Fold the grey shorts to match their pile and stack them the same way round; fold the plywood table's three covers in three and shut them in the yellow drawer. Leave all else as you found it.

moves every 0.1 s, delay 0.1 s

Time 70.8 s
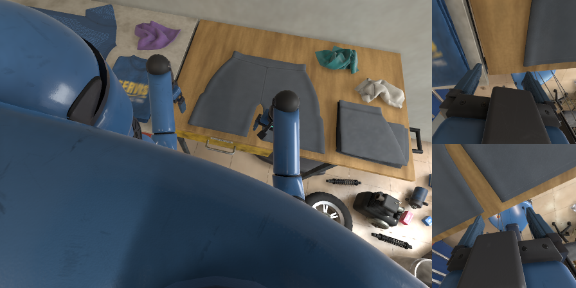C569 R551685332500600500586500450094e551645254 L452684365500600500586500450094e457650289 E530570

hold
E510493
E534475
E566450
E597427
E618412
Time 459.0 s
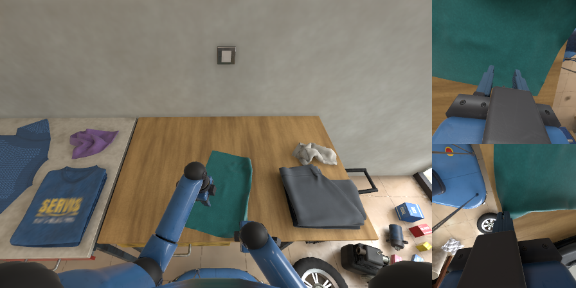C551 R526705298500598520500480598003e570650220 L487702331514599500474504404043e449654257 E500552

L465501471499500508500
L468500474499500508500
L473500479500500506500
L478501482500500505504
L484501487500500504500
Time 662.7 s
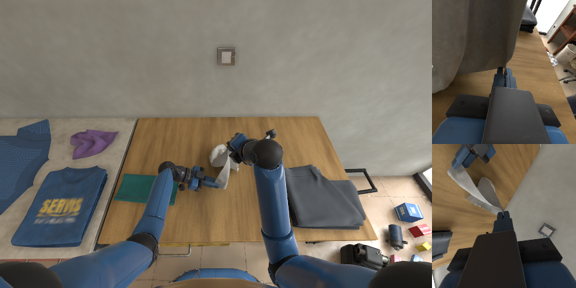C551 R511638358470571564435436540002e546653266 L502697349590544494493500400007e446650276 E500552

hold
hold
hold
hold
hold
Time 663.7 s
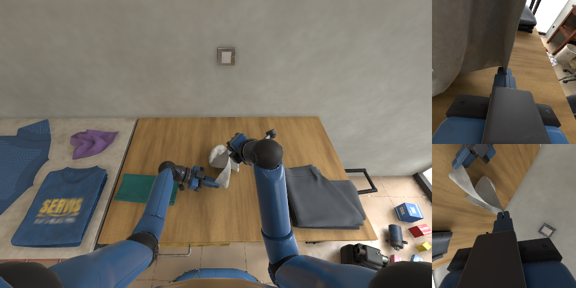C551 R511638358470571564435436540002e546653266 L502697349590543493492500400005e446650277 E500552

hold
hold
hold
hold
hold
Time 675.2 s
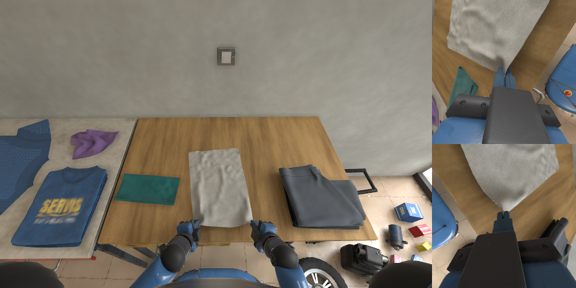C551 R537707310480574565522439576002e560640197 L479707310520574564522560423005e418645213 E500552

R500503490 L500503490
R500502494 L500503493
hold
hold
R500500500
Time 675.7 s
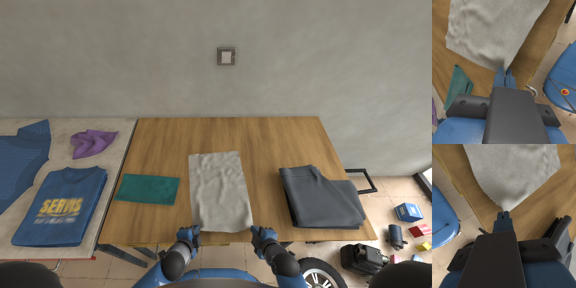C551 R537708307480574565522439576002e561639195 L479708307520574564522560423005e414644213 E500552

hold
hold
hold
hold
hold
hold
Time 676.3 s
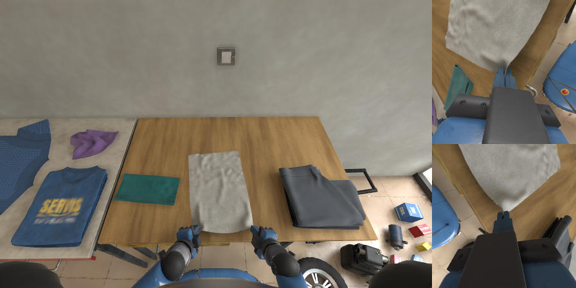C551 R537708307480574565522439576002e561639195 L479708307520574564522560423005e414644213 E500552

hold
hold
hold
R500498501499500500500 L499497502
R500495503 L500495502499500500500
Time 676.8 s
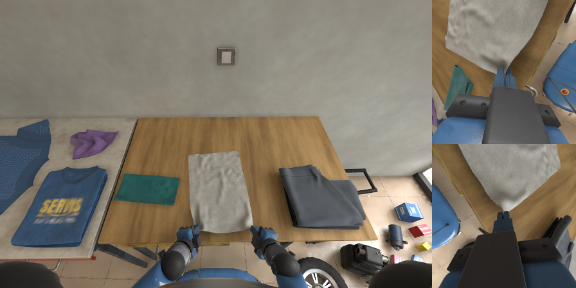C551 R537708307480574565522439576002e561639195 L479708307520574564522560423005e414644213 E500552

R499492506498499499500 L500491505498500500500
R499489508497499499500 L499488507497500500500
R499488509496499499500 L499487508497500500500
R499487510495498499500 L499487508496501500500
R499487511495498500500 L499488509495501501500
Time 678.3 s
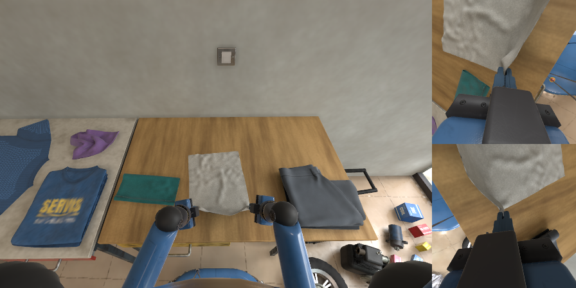C551 R535693325479589541512460591002e555652222 L477695321521588542518539410005e436652223 E500552

R499500515493497498500 L499499514494500501500
R499500516493497498500 L498500513494500501500
R498499516493498499500 L498500513493501500500
R498499517493498499500 L498500513493501500500
R498500517493497499500 L498500513493501501500
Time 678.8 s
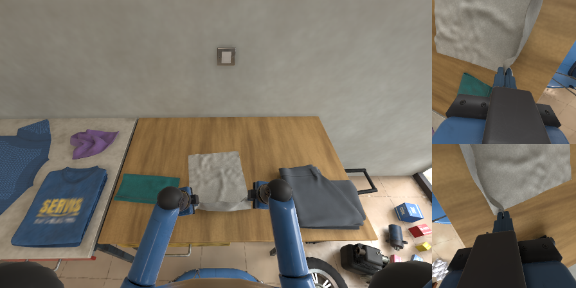C551 R534693335480594527507474596002e553655243 L476694329521594528516525404005e443655239 E500552

R498500516492497499500 L499499513493501501500
R498500517492497498500 L499500513492501501500
R498501518493497498500 L498502514492501501500
R498503517493498499500 L498503515493501501500
R498505517492498499500 L498505514492501501500
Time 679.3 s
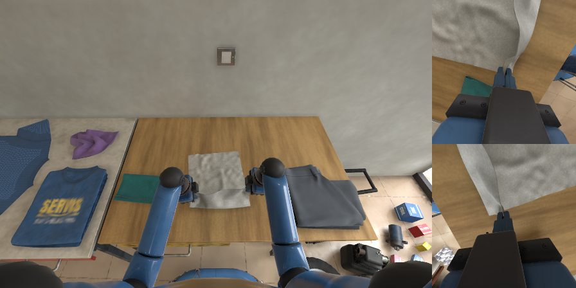C551 R533693343481597514501486599002e551654258 L475695336520597515514513402005e446655251 E500552

R498507518492497499500 L498508514492501500500
R498509519493497498500 L498510515493501500500
R499510518493497498500 L499510514493501501500
R499509516493498499500 L499509513493501501500
R498509515494498499500 L498509513494501501500
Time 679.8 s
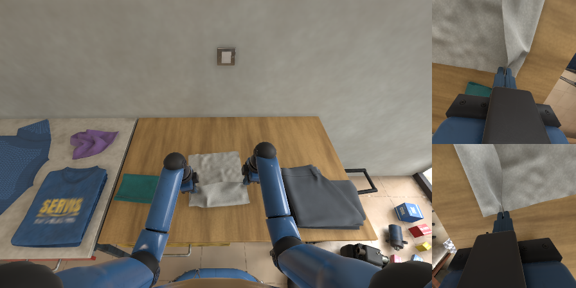C551 R532698353484599498496501600002e549650276 L474700344519598500512498401005e449653266 E500552

R498510514494498499500 L499508512494501500500
R499510513494498499500 L499508511494501500500
R499510514495498499500 L498508510494501501500
R499510514495498499500 L498508511495501501500
R498510513495498499500 L499508511495500501500
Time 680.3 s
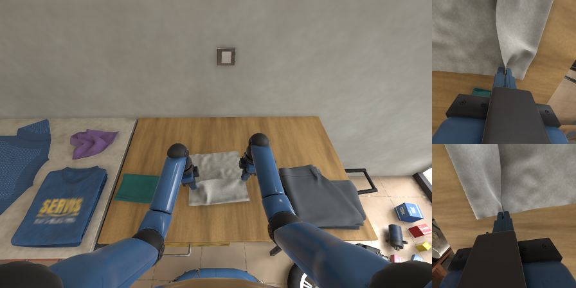C551 R531704362486598486492513599002e548643290 L474705351518598488510486401005e450649279 E500552

R498510513495498499500 L499508510495500500500
R499509511495498499500 L499507508495501500500
R499507509496499499500 L498506508497500502500
R500504506498499499500 L500504505
R500502503 L500502503499500500500
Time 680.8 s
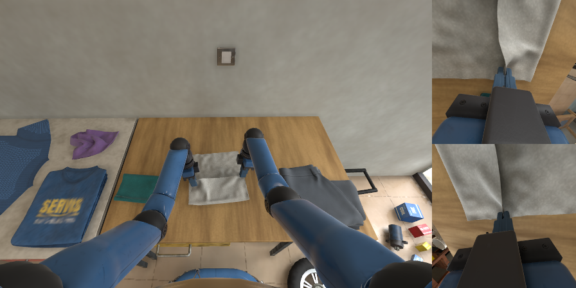C551 R530709368489596475489524597002e546632306 L473709356516596477508476403005e452643291 E500552

hold
hold
R500499500499500500500
hold
hold
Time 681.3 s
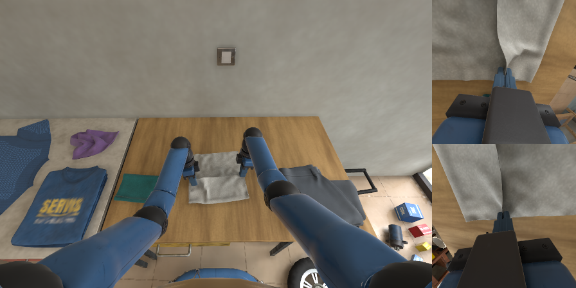C551 R530710369489596474489524596002e545630308 L473710357517596477508475403005e451642292 E500552

hold
hold
hold
hold
hold
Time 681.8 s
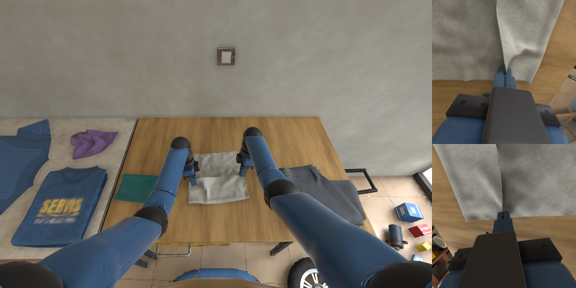C551 R530710369489596474489524596002e545630308 L473710357517596477508475404005e451642292 E500552

hold
R500500500
hold
hold
hold
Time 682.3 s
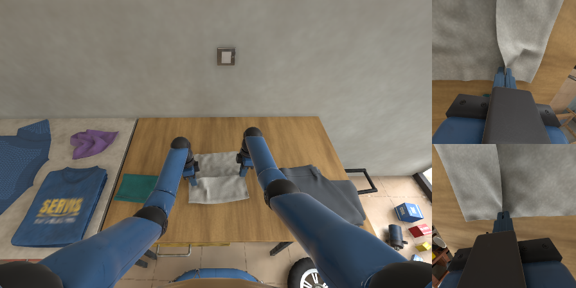C551 R530710369489596474489524596002e545630308 L473710357517596479509477403005e451642292 E500552

hold
hold
hold
hold
hold
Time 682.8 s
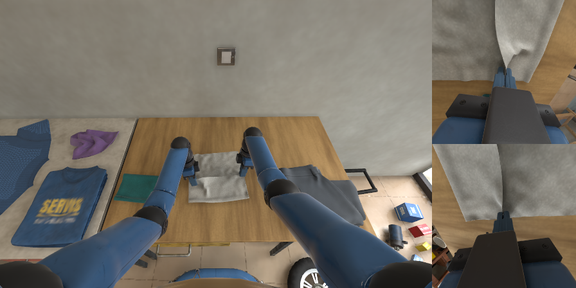C551 R530710369489596474489524596002e545630308 L473710357517596477508476403005e451642292 E500552

hold
hold
hold
hold
hold
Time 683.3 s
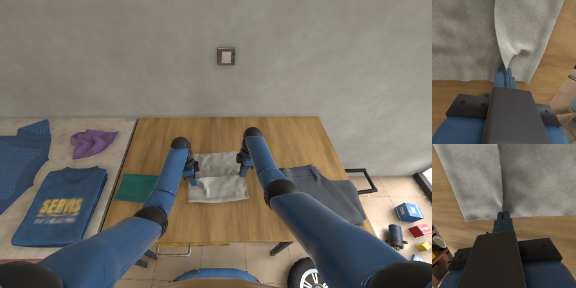C551 R530710369489596474489524596002e545630308 L473710357517596477508476403005e451642292 E500552

hold
hold
hold
hold
hold
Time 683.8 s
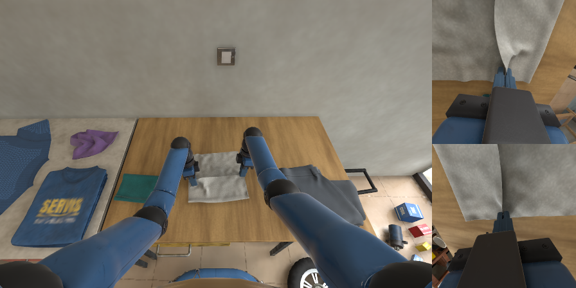C551 R530710369489596474489524596002e545630308 L473710357517596477508475403005e451642292 E500552

hold
hold
hold
hold
hold
hold
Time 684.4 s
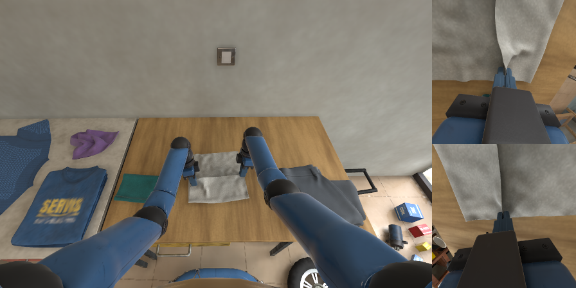C551 R530710369489596474489524596002e545630308 L473710357517596477508476403005e451642292 E500552

hold
hold
hold
hold
R500500500500500500514 L500499500500500500514
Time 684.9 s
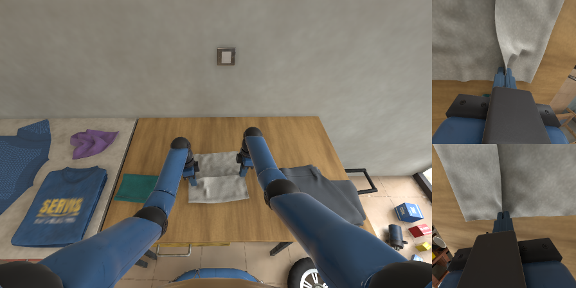C551 R530710369489596474489524596002e545630308 L473710357517596477508475403005e451642292 E500552

R500500500500500500507 L500500500500500500503
hold
hold
hold
hold
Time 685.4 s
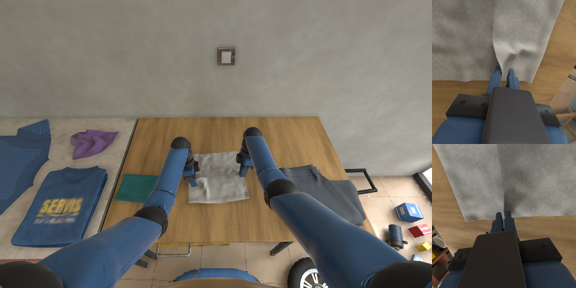C551 R530710369489596474489524596007e545630308 L473710357517596477508475403007e451642292 E500552

R500500501500500500507 L500499500500500500508
L500499501
R500499502500500500515 L500500502500500500515
R500499502 L499500502
R500499503500500500509 L499500503
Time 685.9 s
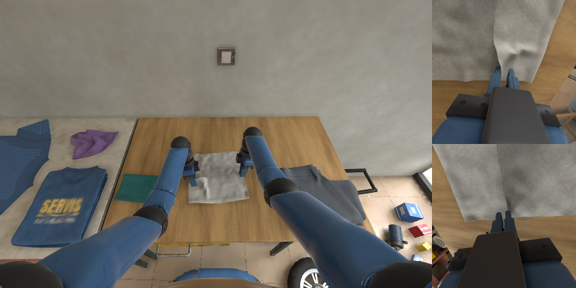C551 R530710370489596474489524596014e545629309 L473710358517596477508475403022e452642293 E500552

R500500504501500500500 L500500504
R499500505502500500500 L500499505501500501504
R499500505503500500500 L499499507
R499500506504500499503 L499500509502500501500
R499500507505500499500 L499500510503500502500
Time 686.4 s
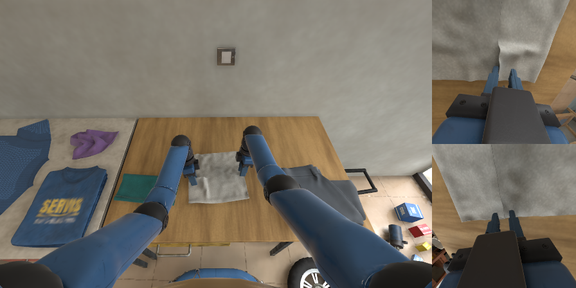C551 R530710373489597478489521597026e545629310 L473710361516596478509477403026e452640296 E500552

R499500508506500499500 L499500511503500502503
R499500508506501499500 L499500512504500502500
R499500508506501499503 L499500512504500502500
R499501508507500499500 L499500512503500502500
R499500508506500499503 L499499511503500502504
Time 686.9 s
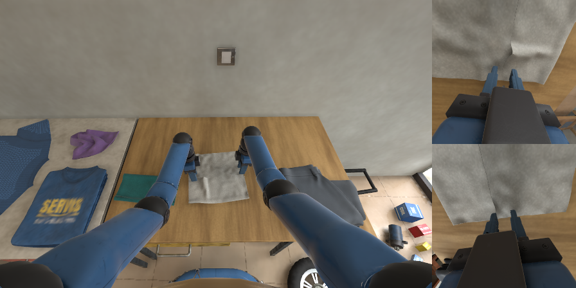C551 R529710377491599489490510599029e545632307 L472710367512598484509483402029e453637300 E500552

R499497509505500499500 L499497510503500502500
R499494508505500499500 L498494511503500501500
R499489508506500499500 L498489512503500501500
R500484509506501499505 L498485511503500502505
R500482509505501499500 L499482510503500502500
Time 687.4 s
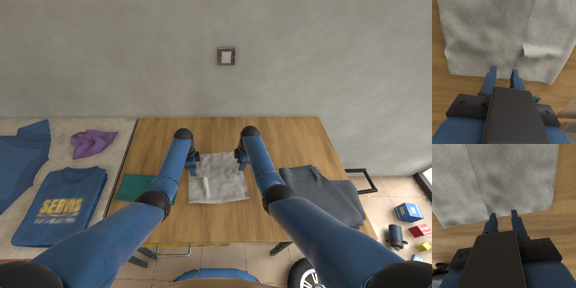C551 R529708381493600499490501599032e544633304 L471707373509599489510488401033e453635302 E500552

R499482507504500499500 L500482510502500502500
R499485506503500500500 L500485508501500501500
R500490504502500500500 L499489505501500500500
R500494503 L499494502501500500500
R499497501501500500503 L499498501500500501503
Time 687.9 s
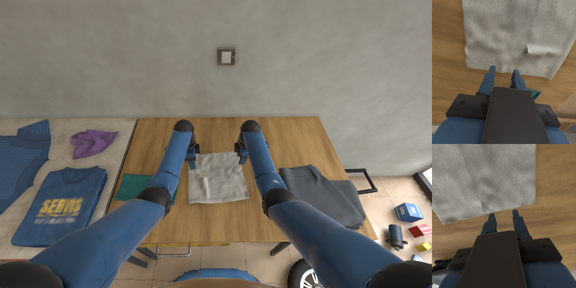C551 R529699385494600506490494599037e544635303 L471699378507599493510492401038e454634304 E500552

L500500500
hold
hold
hold
hold
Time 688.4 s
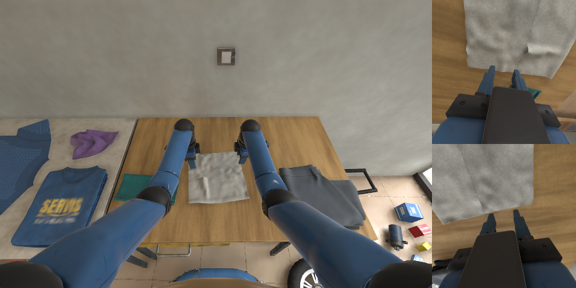C551 R528699386494600507490493599040e544635303 L471699378506600493510492401041e454633304 E500552

hold
B501500500
B505500500
B512500500
B516501500
B516501500
B510500500
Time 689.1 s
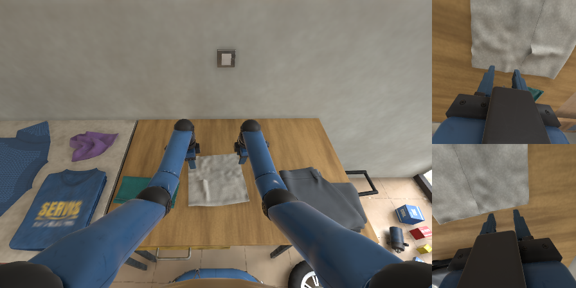C551 R528698386494600507490493599040e544635304 L471699378506600493510492401041e454634305 E500552

hold
R501497496 L500496496501500500500
hold
hold
hold
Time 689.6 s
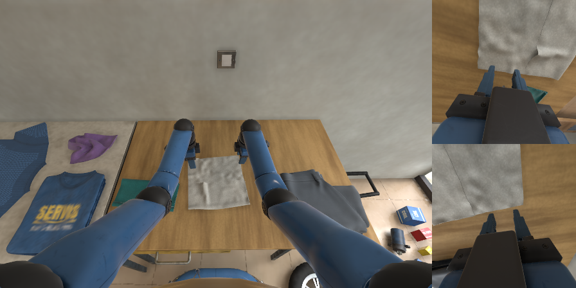C551 R529698386494600507490492599040e544635304 L471698379506600493510493401041e454634305 E500552

hold
hold
R500499499
hold
hold
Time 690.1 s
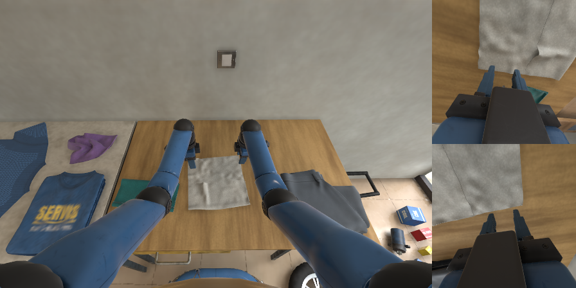C551 R529699385494600507490493599040e544635302 L471699378506600493510492401041e454634303 E500552

R500499500
L500500501
Re500507500 Le500507500
Re500512499 L500499500e500512499
R500499499e500514499 Le500514499
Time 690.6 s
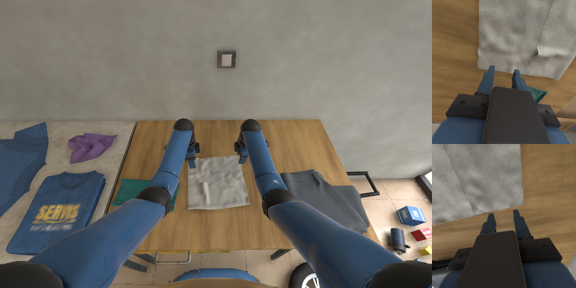C551 R529697386494600507490493599040e544636302 L471697378506600493510493401041e454635303 E500552

Re500514500 Le500514500
R500499499e500516500 Le500516500
Re500518501 Le500518501
Re500519502 Le500519501
Re500518502 Le500519502
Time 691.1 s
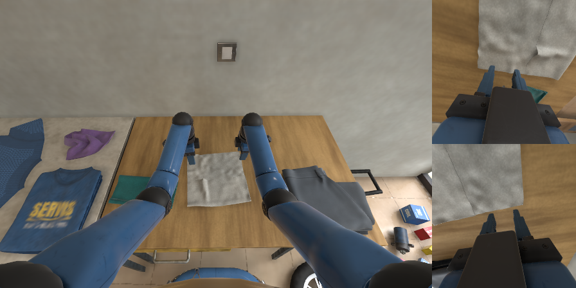C551 R529687386494600507490493599040e544636303 L471687378506600493510493401041e454635304 E500552

Re500518503 Le500518503
Re500518503 Le500518503
Re500517503 Le500517503
Re500515503 Le501515503
Re500513503 L500500500e501513503
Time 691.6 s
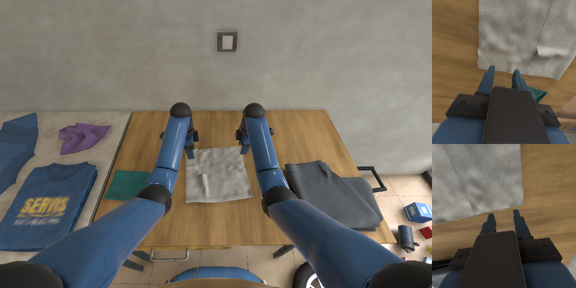C551 R529676386494600507491492599040e544634304 L471676378506600493510493401041e454634305 E500552

R500500500e500511503 Le500511503
Re500509503 Le500509503
R500500500e500507502 Le500507502
Re500504501
hold
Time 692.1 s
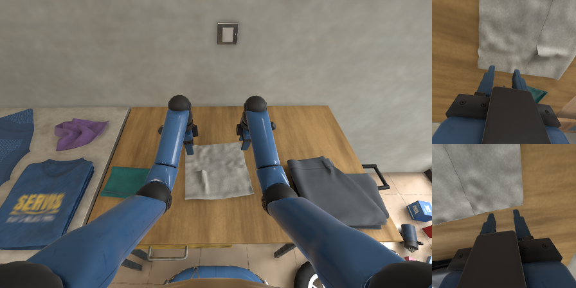C551 R529670386494600507490493599040e544633305 L471670378506600493510493401041e454632306 E500552

hold
R499502501 L499502501
R499503502499500499497 L498503503501500501497
R498504505 L498504506
R498505507499500499500 L497505508501500501500
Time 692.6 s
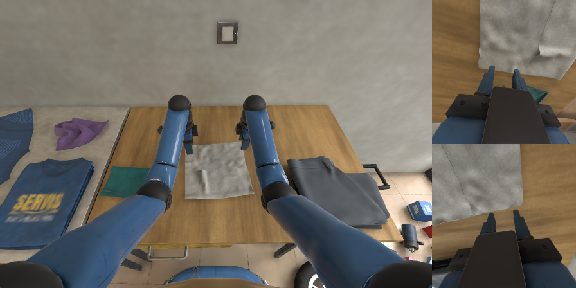C551 R528670387495600506490494599040e543632306 L470670379505600494510493401041e454631306 E500552

R497506509498500498500 L496507510502500502500
R497507510498500498500 L496508512503500502500
R497508509498500498500 L496508512503500502500
R497509509498500498500 L495509511502500502500
R497508510 L496509511502500501500
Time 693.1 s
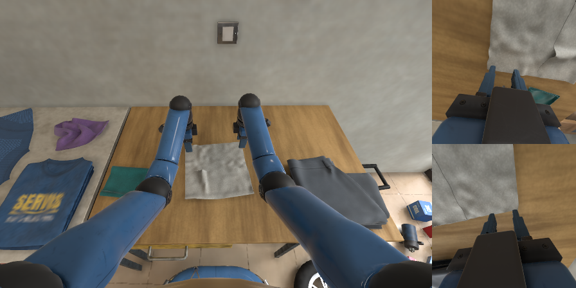C551 R526675392498600501490499600037e541625313 L468675386502600497510497401038e454629309 E500552

R497508509499500499500 L496508510502500501500
R498508506 L497508507502500501500
R499507504500500499500 L498507505
R500507502 L499507502
R499506501 L500506501
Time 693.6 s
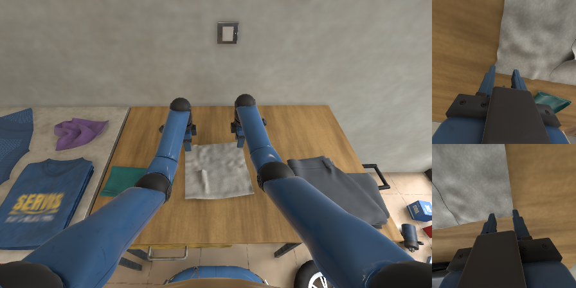C551 R526679395500600500490500600037e540620316 L466679390501600500510500401038e454627311 E500552

R500507501 L500507501
R500508501 L500507501
R500508500 L500507500
R500507500 L500507500
R500505500 L500506500
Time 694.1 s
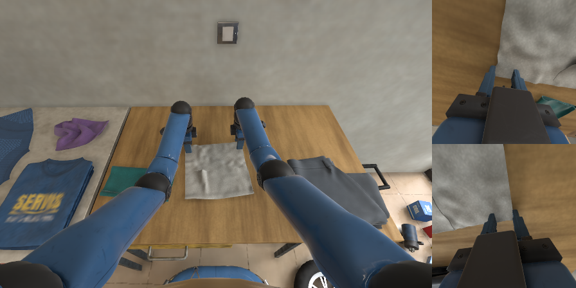C551 R525684396500600500490500600037e540619317 L466684390501600500510500401038e454627311 E500552

R500504500500500500497 L500505500
R500504500 L501503501500500501497
R500503500 L500503500
L500503500
hold
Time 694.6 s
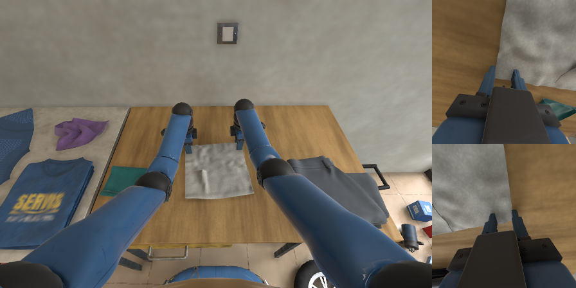C551 R525685397500600500490500600035e539619318 L466685391500600500510500401038e454626312 E500552

hold
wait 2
R500501500 L500501499
R500499499 L499499499
R500497498 L499497498
R500495498 L499496498
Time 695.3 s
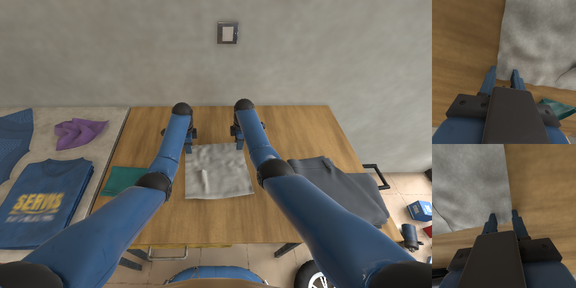C551 R525685396500600500490500600034e540619317 L466685390500600500510500401035e454627311 E500552

R500496497 L500497497
R500499497 L500499497
R500500498 L500500497
R500500498
R500502498 L500502499
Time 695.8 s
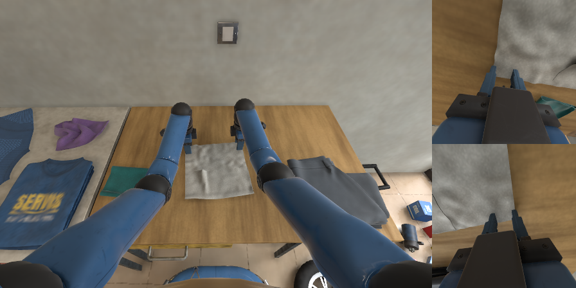C551 R525684395500600500490500600034e540621316 L466684389500600500510500401035e454628310 E500552

R500503499 L500502499
R500503499 L500502499
R500503500 L500503499
R500503500
R500503499 L500503499
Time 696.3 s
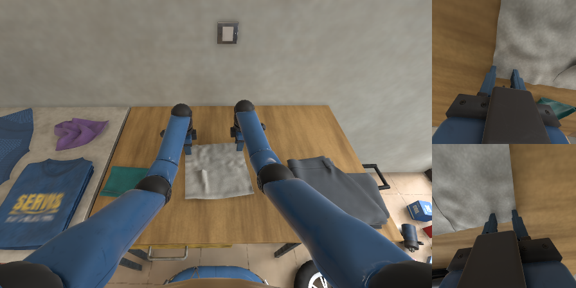C551 R525685395500600500490500600035e540621316 L466685389500600500510500401035e454628310 E500552

hold
hold
R500503499499500500492 L500503500500500500491
hold
R500503500500500500492
hold
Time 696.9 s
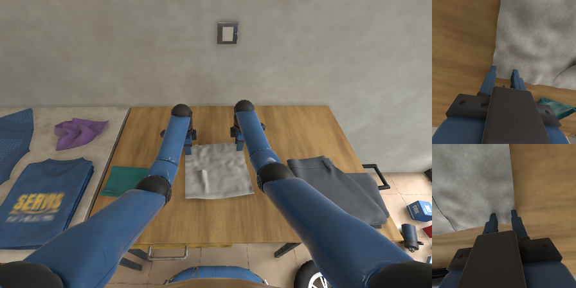C551 R525685395500600500490500600027e540621316 L466685389500600500510500401035e454628310 E500552

R501503500500500500503
L500503500500500500503
R500503499499500500490 L500503500500500500497
R500503499499500500490
R500503500500500500490 L500503500500500500497
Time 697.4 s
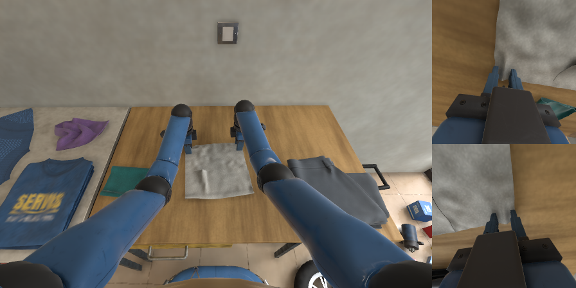C551 R525685395500600500490500600030e540621316 L466685389500600500510500401026e454629310 E500552

hold
hold
R501503500499500500504
R501503500499500500497 L500503500499500499492
hold
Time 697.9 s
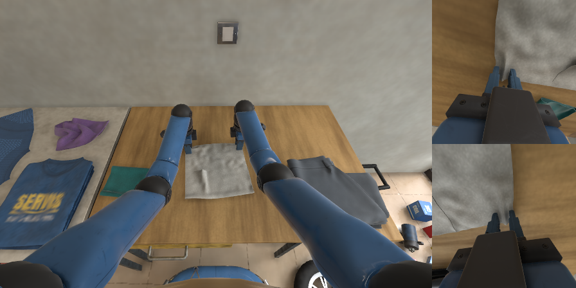C551 R525685395500600500490500600024e540621317 L466685389500600500510501401023e454629310 E500552

L500503500500500500503
hold
R500503499
hold
R500503500500500500493 L500503500500500500491
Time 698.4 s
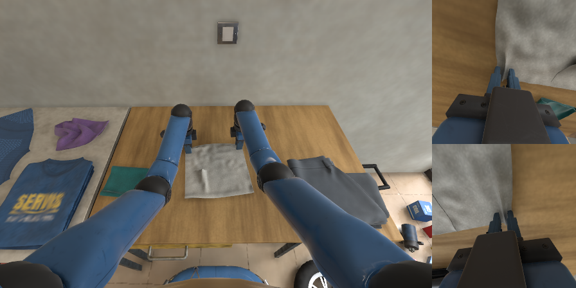C551 R526685395500600500490500600017e540621316 L466685389500600500510500401018e454629310 E500552

L500503500500500500491
L500503500500500500491
hold
L500503500500500500504
hold
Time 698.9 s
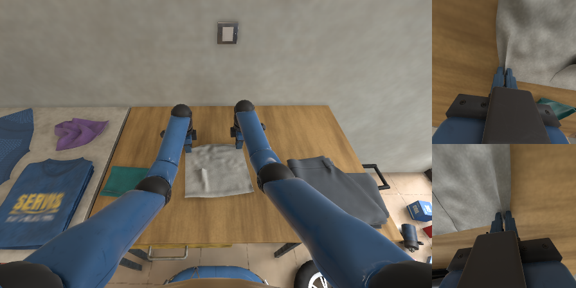C551 R525685395500600500490500600010e540621316 L466685389500600501510501401011e454629310 E500552

R500503499500500500495 L500503500499500500494
R500503499500500500495 L500503500499500500494
R500503500499499500495 L500502500500500500494
hold
R500503499500500500500
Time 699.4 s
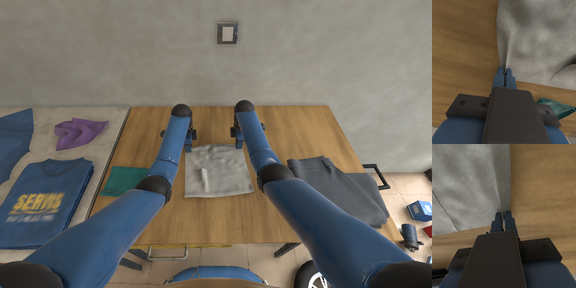C551 R525685395500600500490500599010e540621316 L466685389500600500510500401003e454629310 E500552

hold
hold
hold
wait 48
R501500498500500500500 L500500499501500500500
R501497497502500500500 L500497497502500500500
